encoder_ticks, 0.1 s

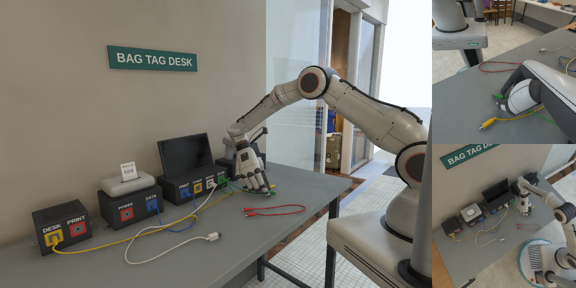R joints -25 48 74 -129 -117 101, 499 210 873, -13 -45 -88, -87 48 -12, 8, tips 21 46 177, 22 87 178, 9 62 105, -14 57 94, -30 56 84. Torso joints 499. Base. Camera -337 626 1268, 95 -23 -20, -25 -97 -5
1766,2599,2886,582,713,3199,8,21,46,177,22,87,178,9,62,105,-14,57,94,-30,56,84,499,0,0,2048

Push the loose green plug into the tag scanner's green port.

1762,2599,2888,578,708,3182,8,21,46,177,20,89,179,9,62,106,-14,57,94,-30,55,85,499,0,0,2048
